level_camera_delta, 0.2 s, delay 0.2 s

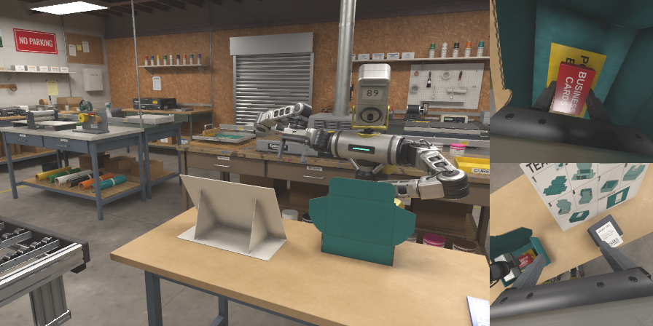R 194 312 1401, -25 93 -28, -76 -1 65, 103. L 441 603 1219, 0 100 0, -42 0 -91, 54. Base. Camera 638, 0 23 97, 100 0 0

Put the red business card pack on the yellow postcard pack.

R500500500 L500500500500500500536
